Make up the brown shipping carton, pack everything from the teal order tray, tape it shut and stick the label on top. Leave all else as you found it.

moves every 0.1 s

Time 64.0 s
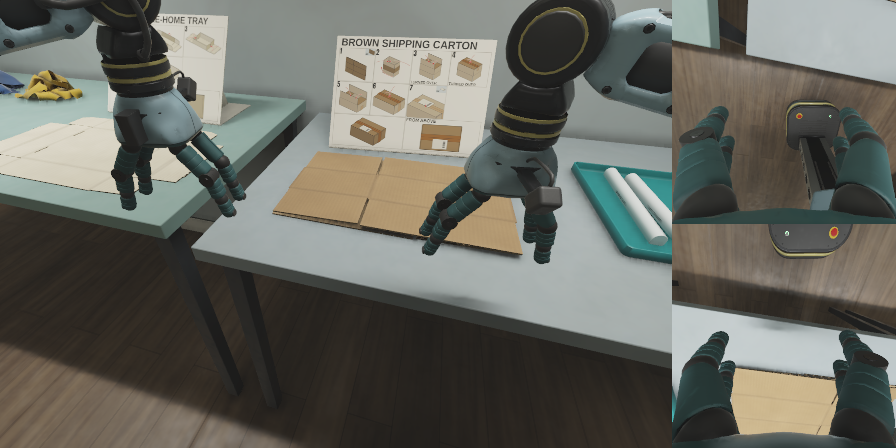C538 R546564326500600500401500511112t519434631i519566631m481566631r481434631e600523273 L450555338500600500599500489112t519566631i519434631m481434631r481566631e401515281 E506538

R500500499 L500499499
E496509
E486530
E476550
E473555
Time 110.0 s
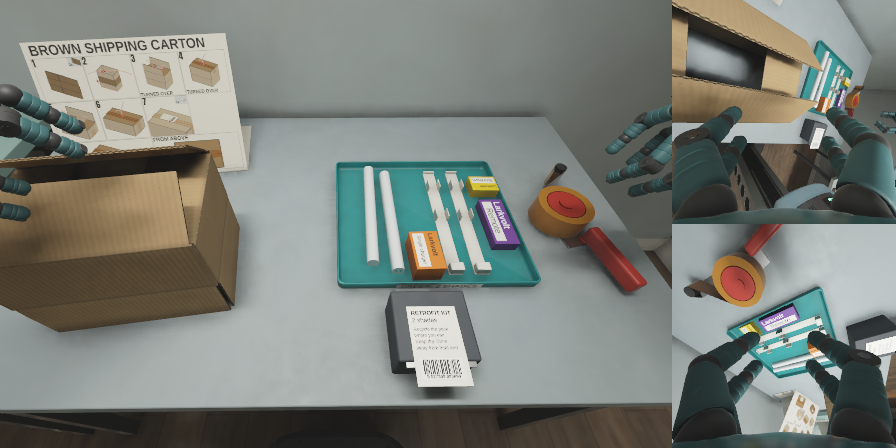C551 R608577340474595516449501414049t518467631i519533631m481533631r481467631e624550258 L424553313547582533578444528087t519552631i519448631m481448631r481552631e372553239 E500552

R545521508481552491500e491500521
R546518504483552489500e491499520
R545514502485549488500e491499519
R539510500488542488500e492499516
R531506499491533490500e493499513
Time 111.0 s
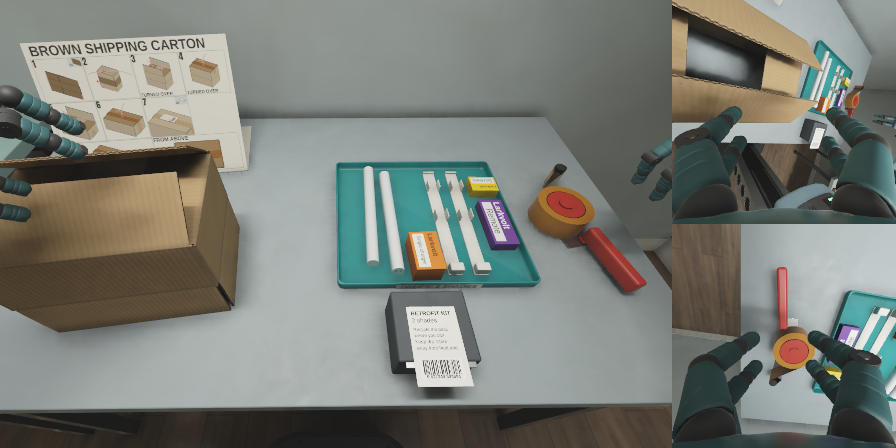C551 R631586341499600500402499483049t518467631i519533631m481533631r481467631e620549268 L424553313547582533578444528087t519552631i519448631m481448631r481552631e372554239 E500552

hold
R500513500
R500529500t500501500i500498500m500498500r500502500
R500550501i500499500m500499500r500501500
R500563501500499499500
R500569500m500499500r500501500
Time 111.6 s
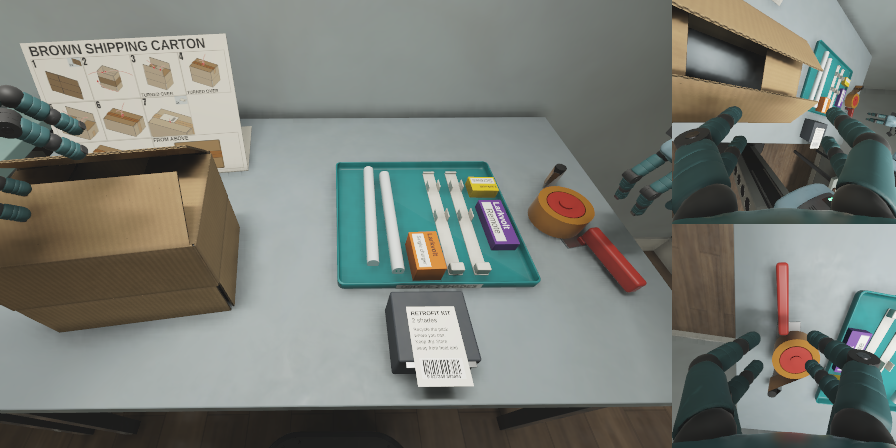C551 R631595342500600500402500483048t518468631i519532631m481532631r481468631e621553267 L424553313547582533578444528087t519552631i519448631m481448631r481552631e372554239 E500552

R500568499i500499500
R500561499t500505500i500492499m500492499r500508499
R500553499t500503500i500497500m500497500r500503500
R500544499t500507499i500490498m500490498r500510498
R500536499t500504500i500496500m500496500r500504500
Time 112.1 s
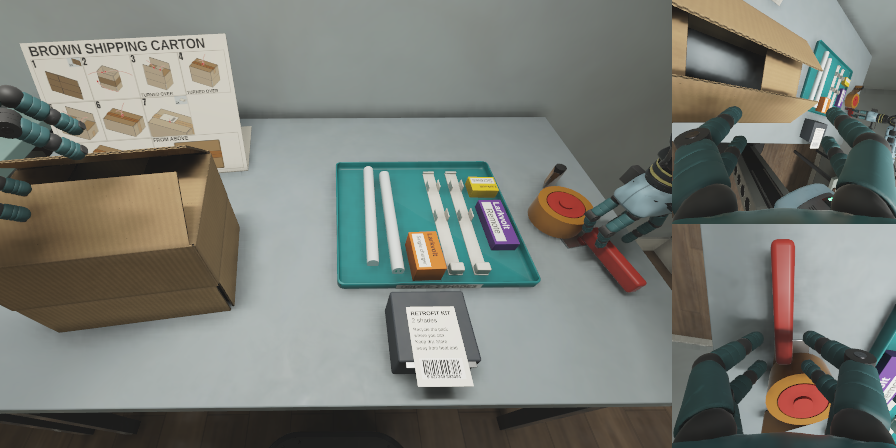C551 R631622342500600500402500482038t518472631i519527631m481527631r481473631e620559267 L424553313547582533578444528087t519552631i519448631m481448631r481552631e372554239 E500552

R500524498t500504500i500496500m500496500r500504500
R500513498t500503501i500497501m500497501r500503501
Rt500504501i500496501m500496501r500504501
R500501499t500504500m500496500r500504500
Rt500505500i500495500m500495500r500505500
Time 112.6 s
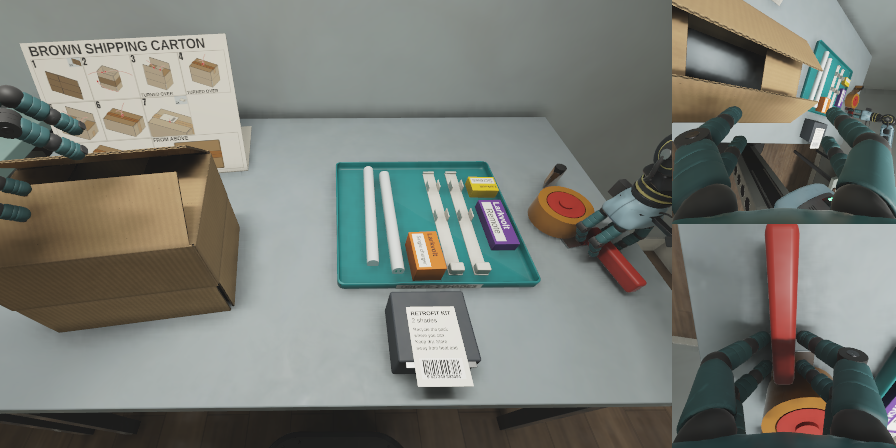C551 R631628342501600500402501482025t518479631i519520631m481520631r481479631e620560267 L424553313547582533578444528087t519552631i519448631m481448631r481552631e372554239 E500552

Rt500505500i500495500m500495500r500505500
Rt500505500i500495500m500495500r500505500
Rt500503500i500499500m500500499r500501500
Rt500512495i500481492m500481492r500519492
Rt500523488i500465479m500465479r500535479
Rt500531481i500455466m500456468r500544467
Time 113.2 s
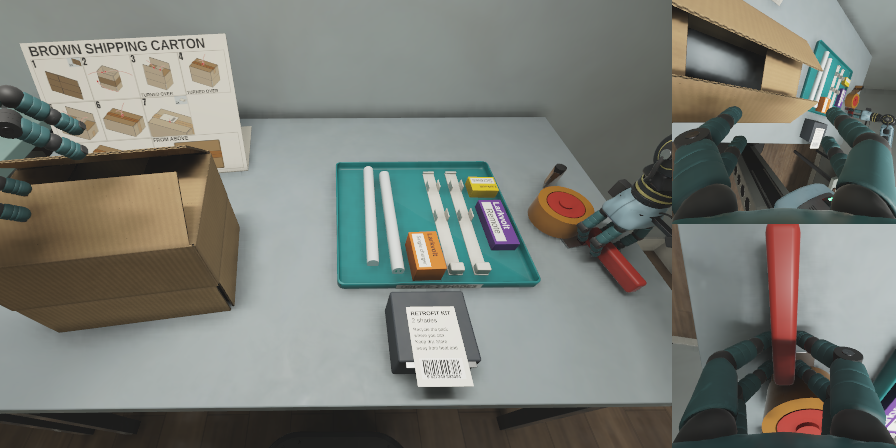C551 R631628342501600500402501482016t518484630i519516631m481516630r481484631e620560267 L424553313547582533578444528087t519552631i519448631m481448631r481552631e372554239 E500552

R500497499t500529482i500456467r500543468
R499485499
R499470499
R499448500t501528484
R496430502 L500499500501501500500t500501500i500499500m500499500r500501500
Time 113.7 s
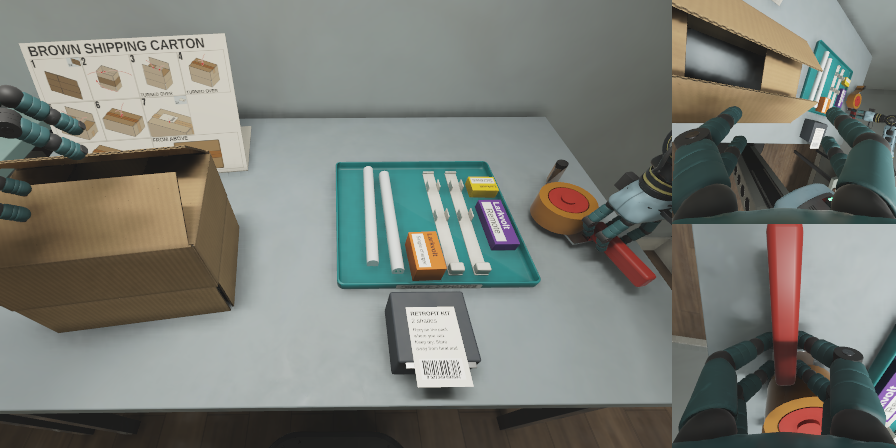C551 R631622342501600499402501482015t518485629i519516631m481516631r481485630e620559266 L424553313547582533578444528087t519552631i519448631m481448631r481552631e372554238 E500552

R485419508504501501500 L506494508504505503500
R471418516508502501500 L515488520508510506500t500502500i500498500m500498500
R456424524512502501500 L530481536513518511500r500501500
R445432528514503501500 L543476548518524514500
R438436527516503501500e494486513 L556477555521529515500e519438549
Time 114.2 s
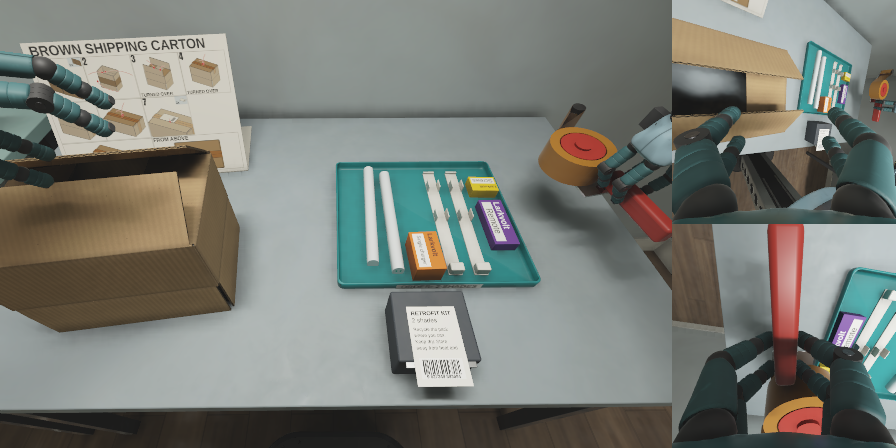C551 R620593349501600509401502484015t519485629i519516631m481516631r481485630e620553269 L431548322545583534586450510091t519554631i519446631m481447631r481553631e373541246 E500552

R434437522517503502500e493486513 L565480556522531514500
R432437516517503502500e493486512 L573486553522532513500
R430437510517503503500e492487513 L578491548522532512500
R429437502517503503500e492487512 L583496542521531510500
R429437495517503503500e491487513 L586501536520531509500
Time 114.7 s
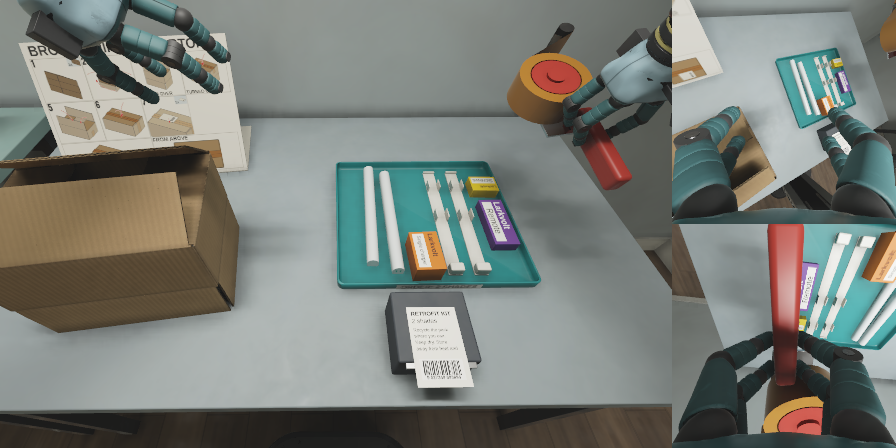C551 R593569356501596530401504489015t519485629i519516631m481516631r481485630e617547273 L458543343544581538587470461091t519554631i519446631m481447631r481553631e386521267 E500552

R429439487517504503500e490485513 L588505529520531507500
R428441480517504504500e490484512 L589509523519530506500
R430446472516505504500 L589512516518529505500
R433451466515505504500t500527485m500456467 L585513511517527504500
R444461466513504503500 L573513506514523502500
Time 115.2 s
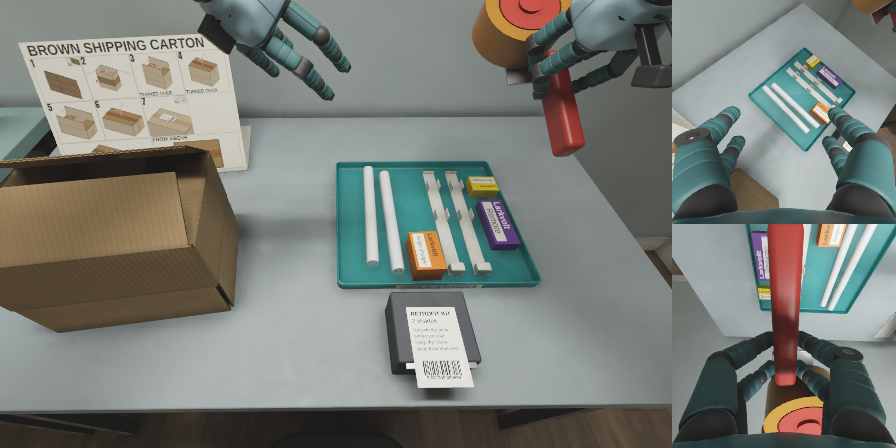C551 R566547349500587549400502497015t519485629i519516631m481516631r481485630e613541278 L493546353551577537566492425091t519554631i519446631m481447631r481553631e405515285 E500552

R457471471511503502500 L556510502511518501500
R473482480507502502500 L535506500
L518503499505506500500
hold
Ri500456466
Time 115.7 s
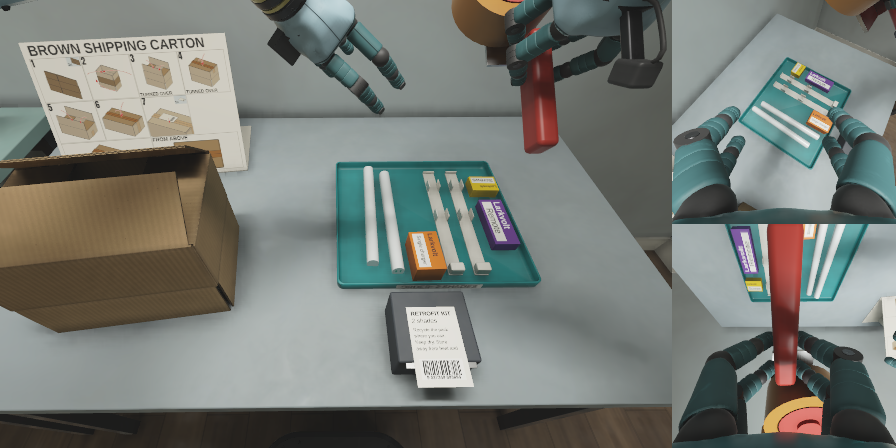C551 R555540342501582557400501500015t519485629i519516631m481516631r481485630e610537281 L508549354556575536553500415091t519554631i519446631m481447631r481553631e414516291 E500552

hold
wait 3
R499498498502500500500 L498499498
hold
hold
hold
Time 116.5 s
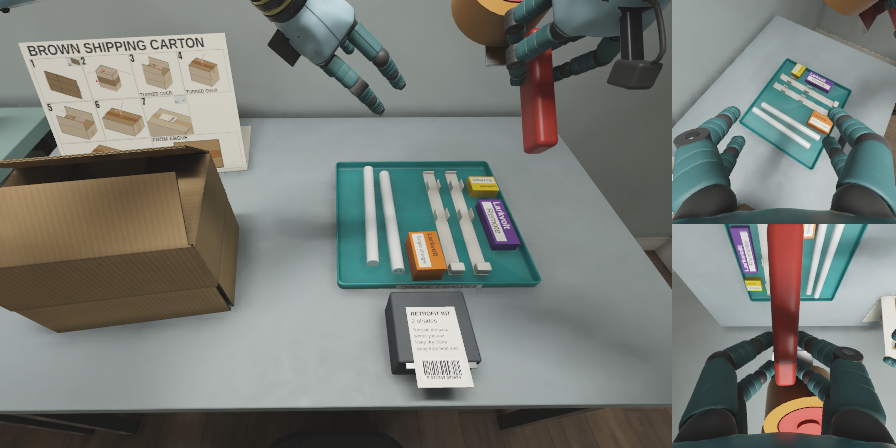C551 R555540342500582557400501500015t519485629i519516631m481516631r481485630e610538281 L508549353556574536553501415091t519554631i519446631m481447631r481553631e413516291 E500552

hold
B500502500
B498507500
B496514499
Rt500526486 B495522499
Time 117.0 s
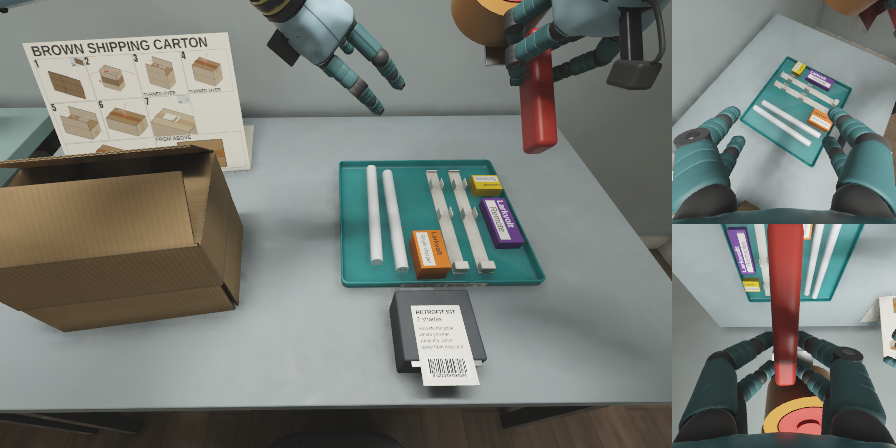C551 R555540342500582557400500500015t519485629i519516631m481516631r481485630e610537281 L507549353556575536553501415091t519554631i519446631m481447631r481553631e413516290 E500552

L496498498500500499500 B493530499
L496499499 B491538499
B490544498
R498498498 B489550498
B487555498
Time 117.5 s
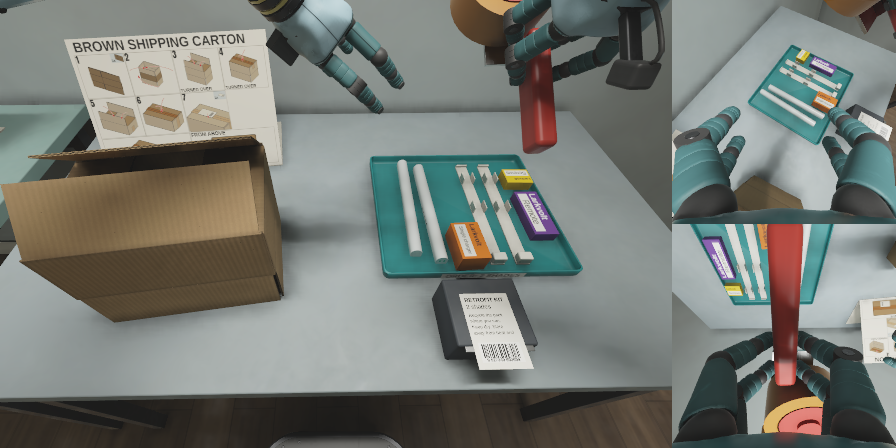C551 R555540342500582557400501500015t519485629i519516631m481516631r481485630e612537281 L507549354557574536553500415091t519554631i519446631m481447631r481553631e415517291 E500552

B486561498
B485565498
B484568497
B483570497
B483572497
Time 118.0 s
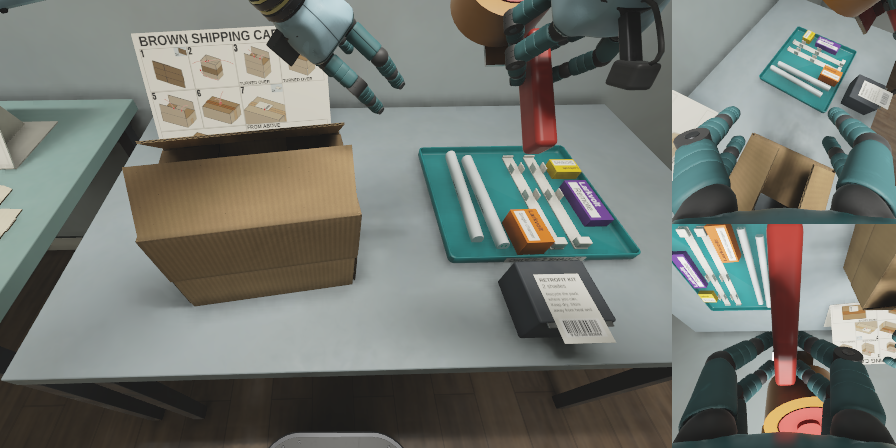C551 R555540342500582557400501500015t519485629i519516631m481516631r481485630e614537282 L507549354557574536553500415091t519554631i519446631m481447631r481553631e417517291 E500552

B483572497
B483572497
Ri501456465m501456466r501542469 B483571498
B484570498
B485567497
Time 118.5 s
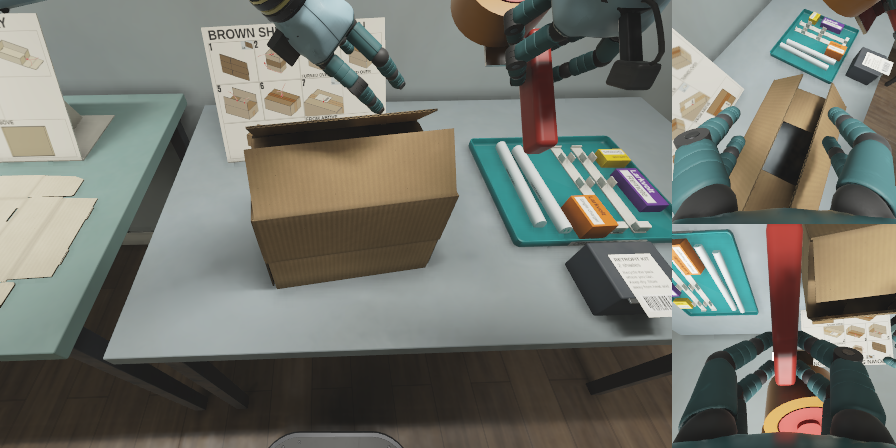C551 R555540342500582557400501500015t519485629i519516631m481516631r481485630e614538282 L507549354557574536553500415091t519554631i519446631m481447631r481553631e417517292 E500552

B486563497
B486558498
B487553498
B489548498
B491541498
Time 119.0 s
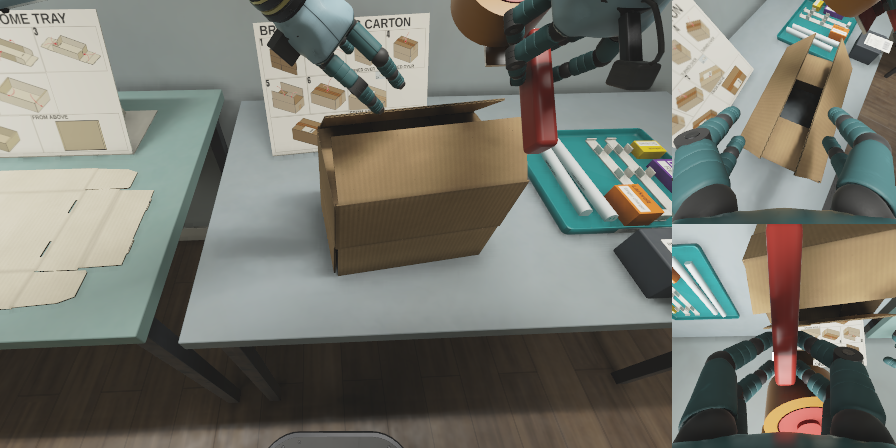C551 R555539342501582557400501500015t519485629i519516631m481516631r481485630e613538281 L508549354557574536553500415091t519554631i519446631m481447631r481553631e416517291 E500552

B492534499
L502500499 B493527499
B495520499
Rt500526487i501456465r501542468 B497512500
hold
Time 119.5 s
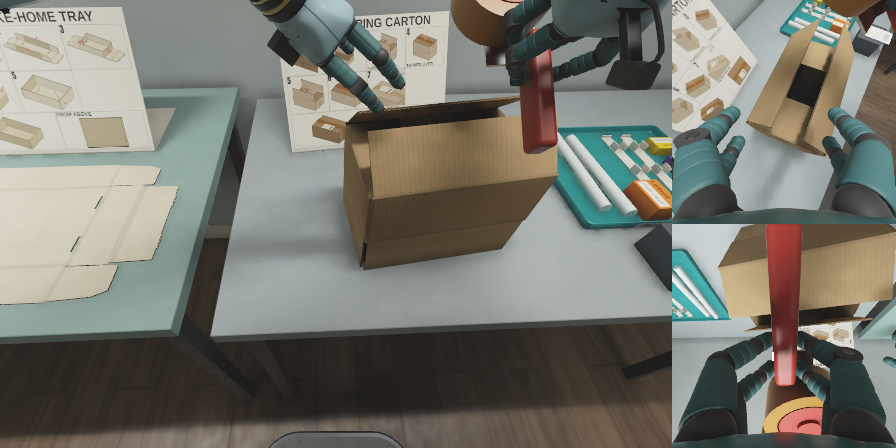C551 R555539342501582557400501500015t518485630i519516631m481516631r481485630e611538281 L508549354557574536553500415091t519554631i519446631m481447631r481553631e414517291 E500552

R502499499501500501500
hold
hold
hold
hold
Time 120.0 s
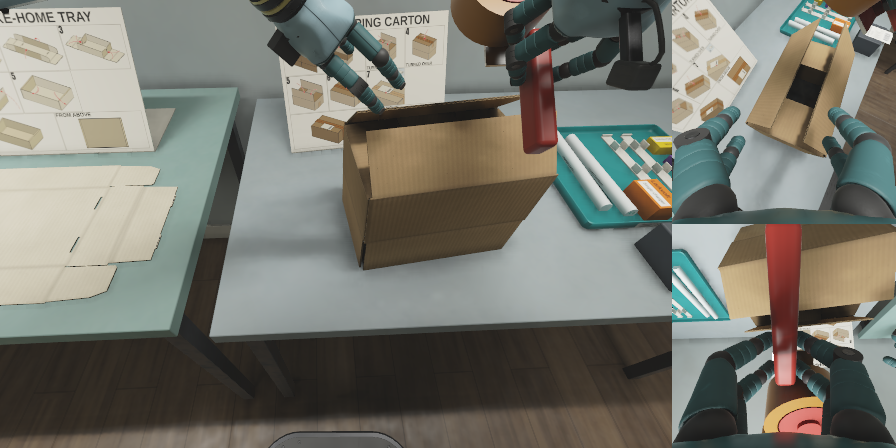C551 R555540342500582557400500500015t518485630i519516631m481516631r481485630e610538280 L508549353557574536553500415091t519554631i519446631m481447631r481553631e413516291 E500552

hold
R500498499
hold
hold
hold
R502489498504498508500 Lm500499500r500501500
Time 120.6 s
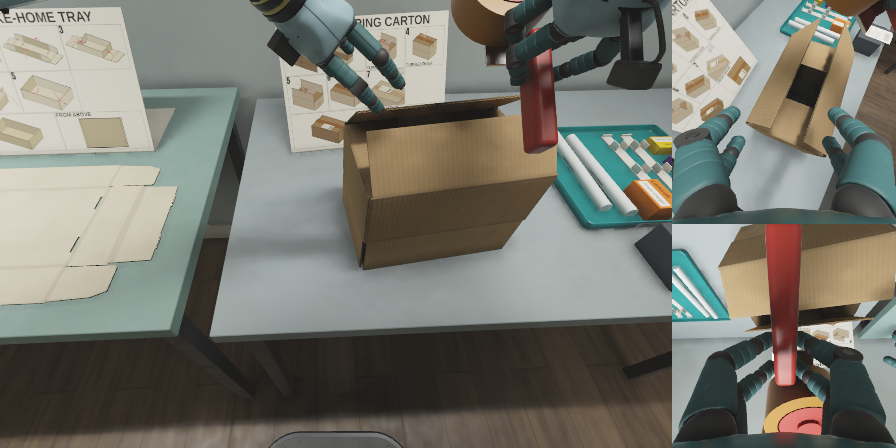C551 R555540342500582557400500500015t518485630i519516631m481516631r481485630e610538280 L508549354557574536553500415091t519554631i519446631m481447631r481553631e413517291 E500552

R505478498507496517500 Lt500501500i500499500
R510463498511493530500 L499499499
R514451498514491541500 L499499498t500501500m500499500r500501500
R517441498517489549500 Li500499500m500499500
R518435498519488554500 L498499499t500501500i500499500m500498500r500502500
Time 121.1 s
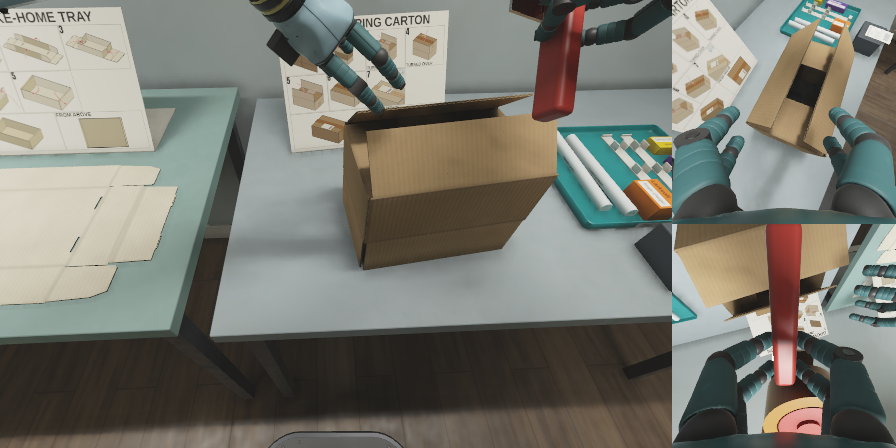C551 R558527343465568565408463489015t518485630i519516631m481516630r481485630e618542270 L507549354557574536553500415093t519555631i519445631m481445631r481555631e413517291 E500552

R519431498521487557500 Li500499500m500499500
R518430498521487558500 Lt500501500i500498500m500499500
R518430499521487558500 L497500499t500501500i500499500m500499500
R518430500521488558500 Lt500501500i500499500r500501500
R518431501521488558500 Lm500499500
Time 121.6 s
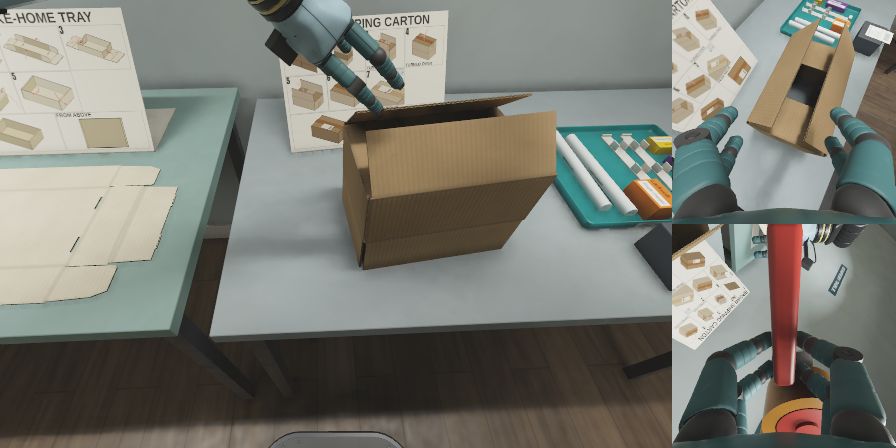C551 R562500342423506563461417460015t519485630i519516631m481515630r481484630e625548254 L507549354557574536553500415096t519556631i519444631m481444631r481556631e412517291 E500552

R518432503520489559500 Lt500501500i500499500m500499500
R517433504519489559500 L498499500r500501500
R517434504519488559500 Lt500501500i500499500m500499500
R517435504519488558500 L497499500i500499500
R516435504519487558500i501457465m501458467r501543467 Lt500501500i500499500m500499500r500501500
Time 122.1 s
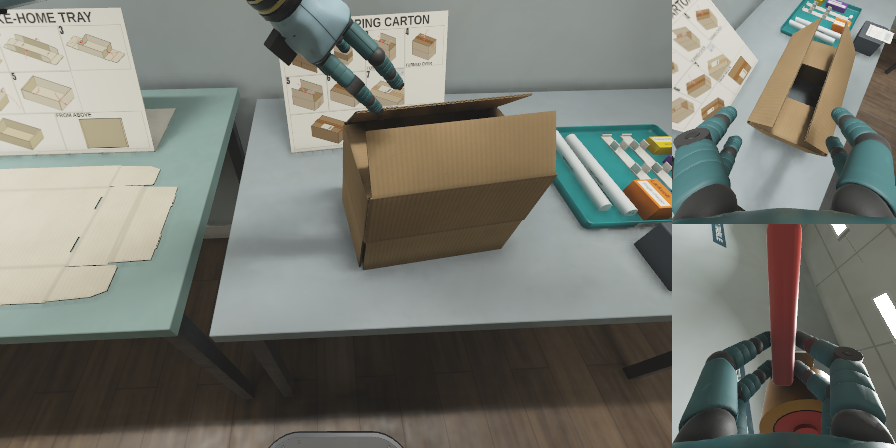C551 R569472343439434543533429438015t519484630i519515630m481514630r481484631e618562268 L506549354557574536553500415099t519558631i519443631m481443631r481557631e412517291 E500552

R515437504518487559500 Li500499500m500499500
R514441507516487559500i501457466m501459468r501544467 Lt500501500i500499500m500499500r500501500
R517455518510489560500 L497499498i500499500m500499500
R520474532501490559500 Lt500501500i500499500m500499500r500501500
R522504549488491552500i501458467m501459469r501544468
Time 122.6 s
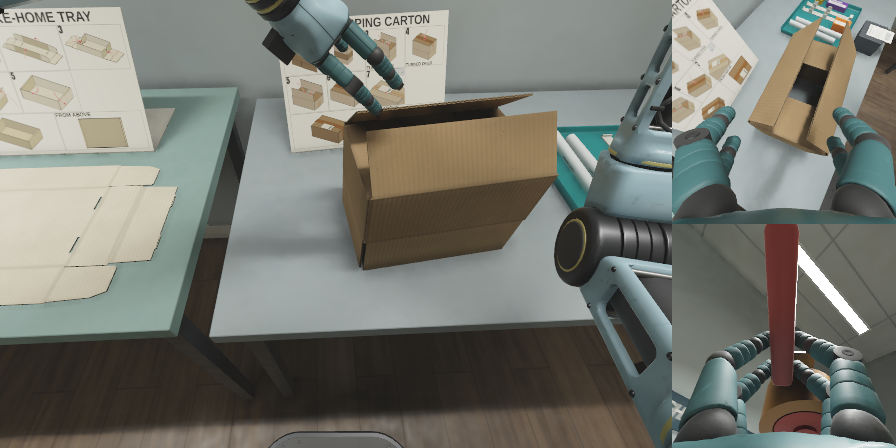C551 R580450347503403522577488437015t518484630i519515630m481514630r481483631e571572301 L506549354556574536553500415102t519559631i519441631m481441631r481559631e412517290 E500552

R523531561477491543500i501458467m501459469r501544467 L498499499t500501500i500499500m500499500r500501500
R521553565467491532500
R518567561461491521500 Lt500501500i500499500m500499500r500501500
R506576545456489508500e501529491 L500500499
R491581527452485497500 Lt500501500i500499500m500499500r500501500
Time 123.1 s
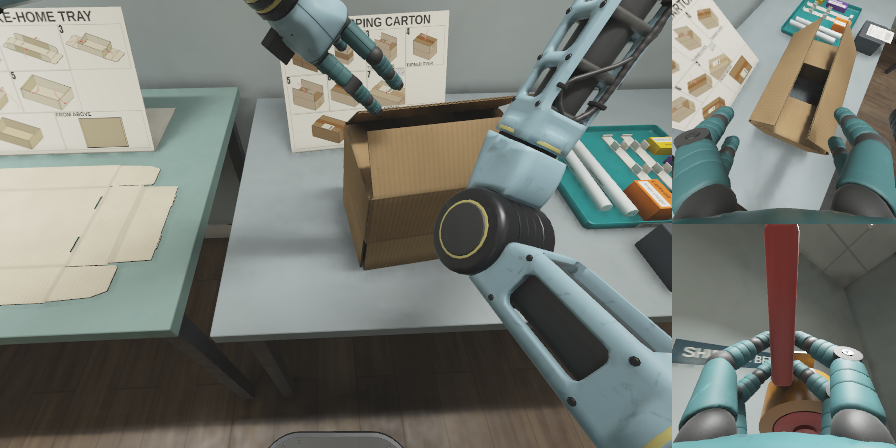C551 R589469371536429560585499448015t518484630i519515630m481514630r481483631e542569301 L506549354557574536553500415105t519561631i519440631m481440631r481560631e413517290 E500552

R472579504451481485500
R455575485452477475500 L499499498t500501500i500499500m500499500r500501500
R443567473456475468500
R440561468460474466500 Lt500501500i500499500m500499500r500501500
R448549471467477471500 L498499499
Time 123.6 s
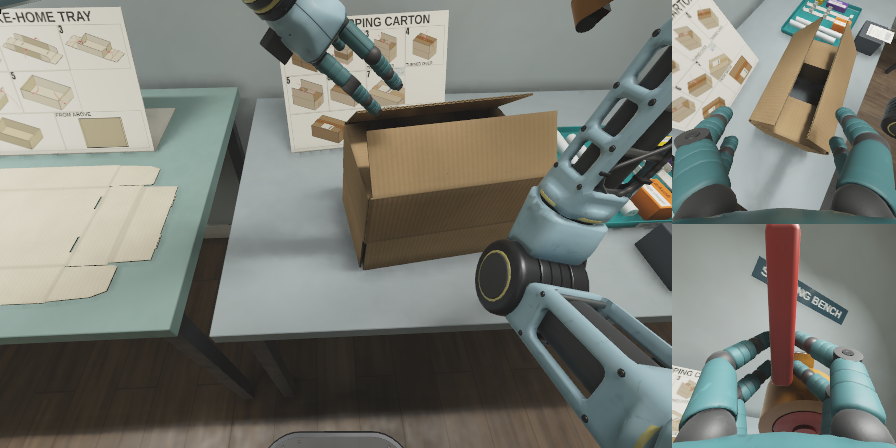C551 R574499369502475597587453486015t518484630i519515630m481514630r481483631e559585296 L505549354557574536553500415108t519562631i519438631m481438631r481562631e412517290 E500552

R460537476475482477500
R475522484484488485500i501458467m501460469r501544466
Ri501458467m501460469r501544466
Ri501458467m501460469r501544466
Ri501458467m501460469r501544466
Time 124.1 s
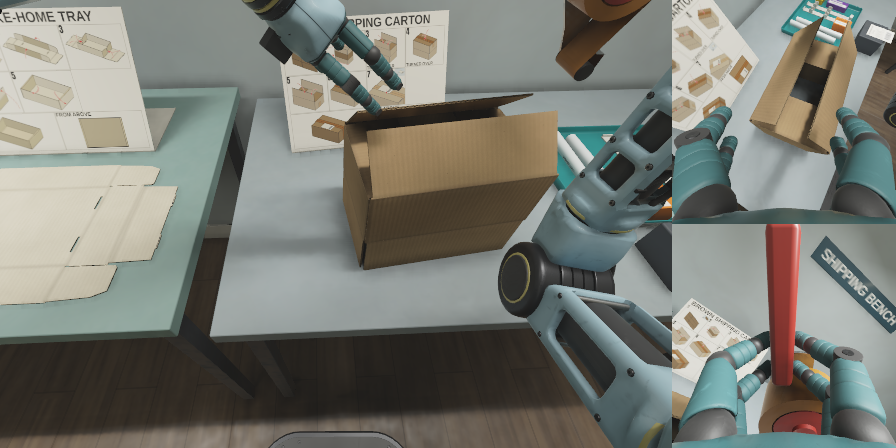C551 R564510363483499599576437512015t519484630i519515630m481514630r481483631e565585296 L505549354557574536553500415109t519562631i519438631m481438631r481562631e412517290 E500552

R498499498i501458467m501460469r501544466
Rt499528485i501458467m501460469r501544466
R503499499500500500500i501458467m501460469r501544466 L501501499t500495500i500506500m500505500r500495500
R523500503498500510500i501458467m501460469r501544466 L508507500
R547502507496500521500i501458467m501460469r501544466 L517515502t500495500i500505500m500505500r500495500
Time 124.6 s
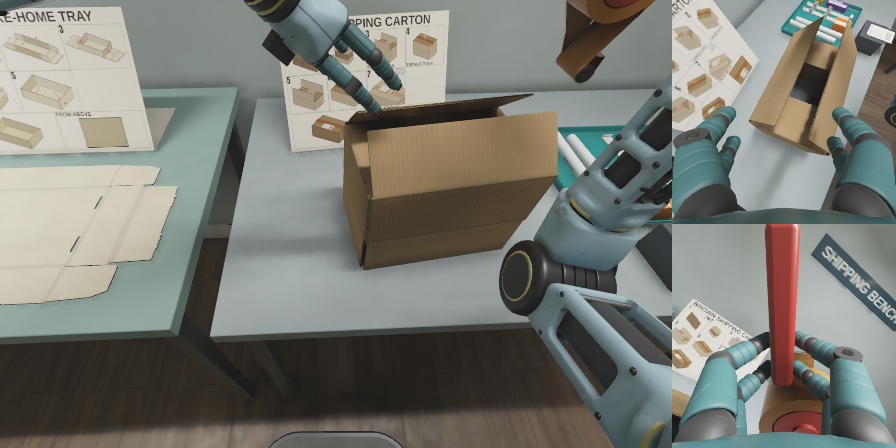C551 R565510364483499599577438513015t518484630i519515630m481514630r481483631e565585296 L506549355557574536553500415100t519558631i519442631m481441631r481559631e413517291 E500552

R566508510494500530500i501458467m501460469r501544466 L524522503t500496500i500504500m500505500r500496500
R575515512494500534500i501458467m501460469r501544466 L526526503t500492501i500512502m500512502r500488502
R574523511494500535500i501458467m501460469r501544466 L523527502t500498500i500502500m500502500r500498500
R571530510494501536500i501458467m501460469r501544466 L518528501t500492501i500512501m500512501r500488501
R567540509494501536500i501458467m501460469r501544466 L513529500t500502499i500496499m500497499r500503499
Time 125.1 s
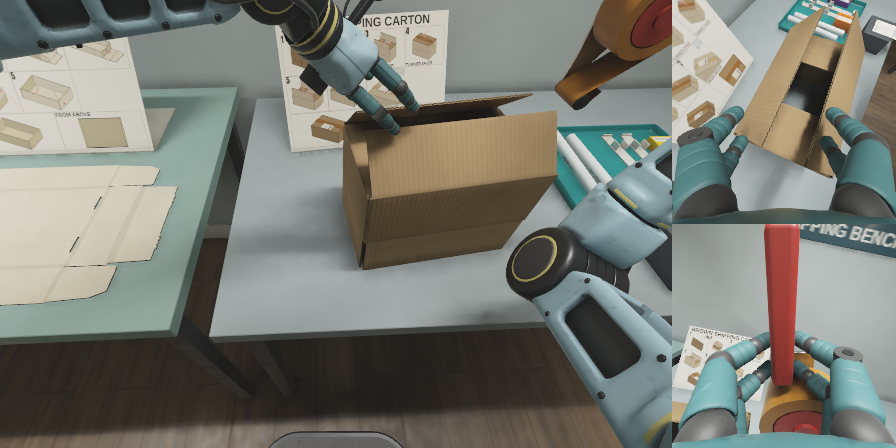C551 R595518369482500598597484518015t518484630i519515630m481514630r481483631e567582297 L515560356556574536553500415082t519550632i519452632m481452632r481548632e419519295 E500552

R565548509493501537500i501458467m501460469r501544466 L509531500m500496499r500504499
R562558509493501537500i501458468m501459470r501544466 L507534500e507509507
R557563509493501536500 L505534500t500502500r500504499e506510507
R546561507494501530500 L504533499e506509506
R533555505495501524500 L503529499e505509505
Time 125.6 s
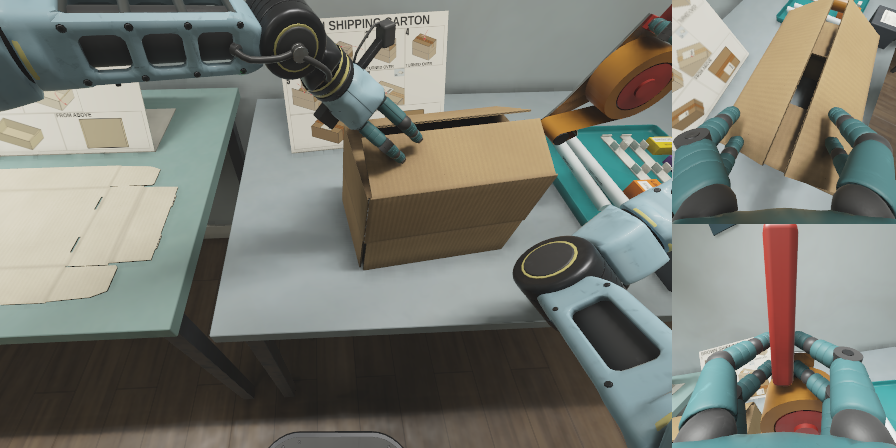C551 R617541373482500598593531517015t518484630i519515630m481514630r481484631e569585296 L518572357557574536553500415092t519554631i519446631m481445631r481556630e421523298 E500552

R518546503496501518500 L501523499e504507504
R505538501497501514500 L500518499
R494527499498501509500 L499514499r500499501
R485516497 Lr500499501
R477508496499500503500 Lm500501501r500499501
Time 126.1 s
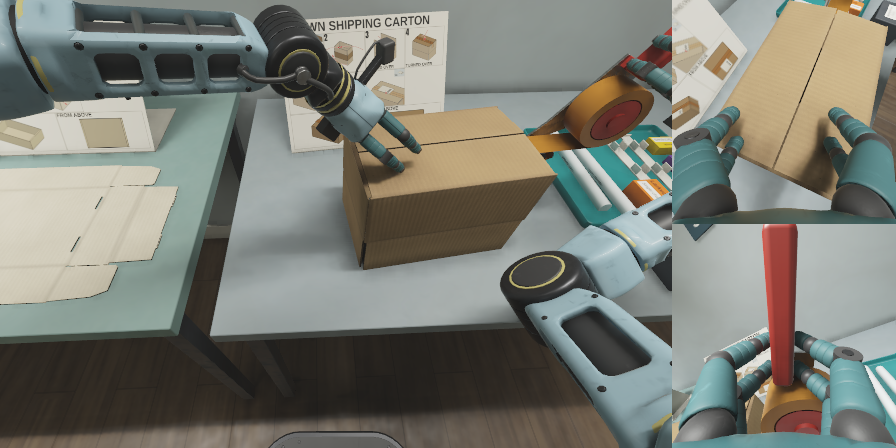C551 R618553373483500599588546515015t517484630i519515630m481515630r481484630e566589293 L519576357557574536553500415092t519554631i519446631m481445631r481555631e422524299 E500552

R472502495 L499507500m500502501
R472500495
R475498496 L499506500500501500500m500502501
R482498497t501528485i501458468m501457467r501542467
Ri501458468m501455467r501540468
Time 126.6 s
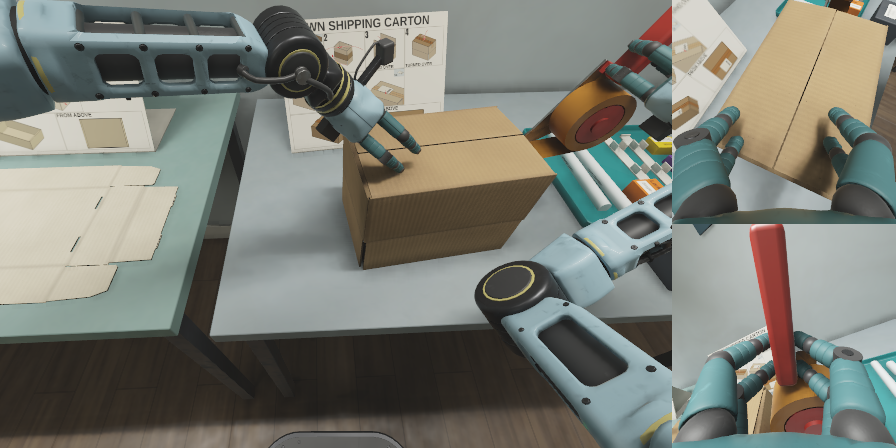C551 R610554372483500599588545515015t517483630i519514630m481518631r481487630e558592292 L519576357557574536553500415092t519554631i519446631m481445631r481555631e422524299 E500552

Ri501459468m501455466r501539469
R495497500
R494493500500499501500 Lm500503501
R492488499500500499500
R489480498501500497500
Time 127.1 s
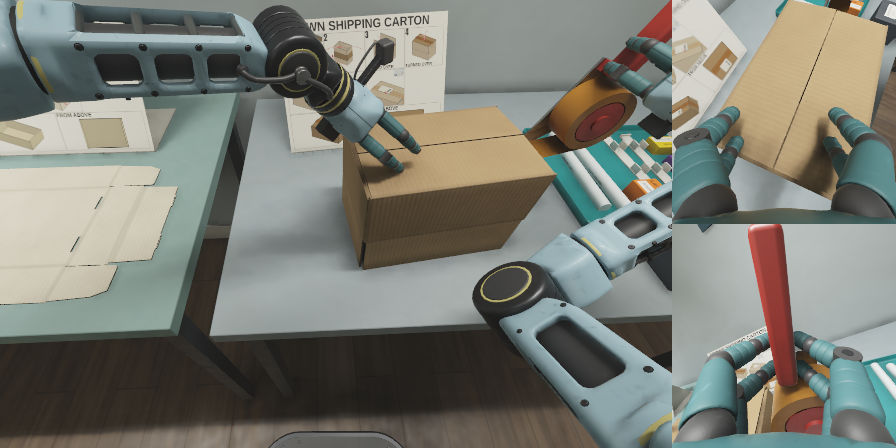C551 R608552371483500599589542515015t517483630i519514630m481518631r481487630e558593292 L519576357557574536553500415092t519554631i519446631m481445631r481555631e422524299 E500552

R485474497501500494500 Lr500499501
R481470497502499492500e495492506
R476469496502499488500
R466470495503499483500 Lm500503501
R456471492505500476500
